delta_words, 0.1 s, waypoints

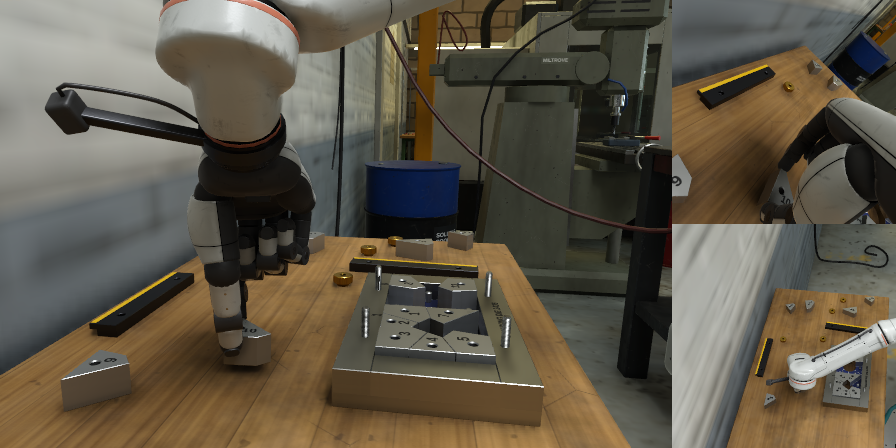R -100 198 487, 0 100 2, -8 -2 100, 27, tips 21 33 177, 22 98 178, 9 63 90, -14 59 81, -31 59 73. Base. Camera 243, 0 20 98, 100 -1 0

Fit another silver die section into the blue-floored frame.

R right 4 up 35 away 2 ccw 1 close 15t502522495i503479495m500501499r500501499l501500500 B500500500
